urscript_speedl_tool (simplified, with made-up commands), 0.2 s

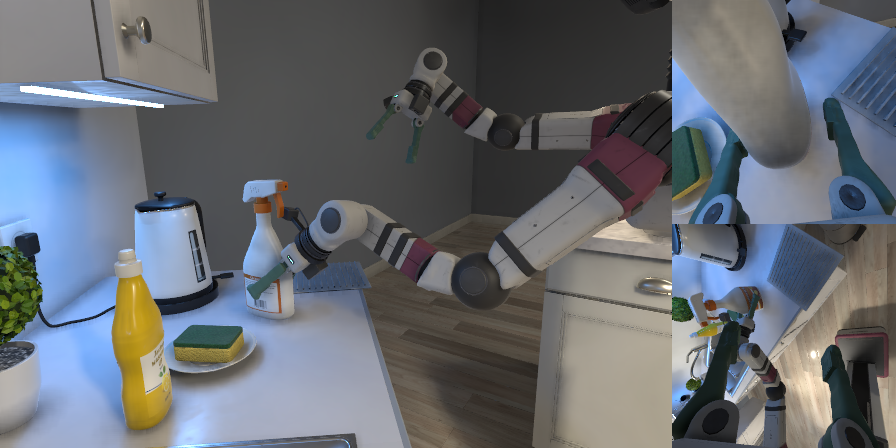R 126 54 992, -46 85 -27, 81 52 27, 100. L -134 295 794, -66 65 38, 50 0 86, 91. Camera 365, -1 23 97, 100 4 0

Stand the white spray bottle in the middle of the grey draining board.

right: speedl(in_tool([0.000, 0.000, 0.000, 0.00, 0.00, 0.00]), a=5)
right: rq_move(0)
left: speedl(in_tool([0.006, 0.000, 0.025, 0.03, -0.02, -0.03]), a=5)
left: rq_move(124)
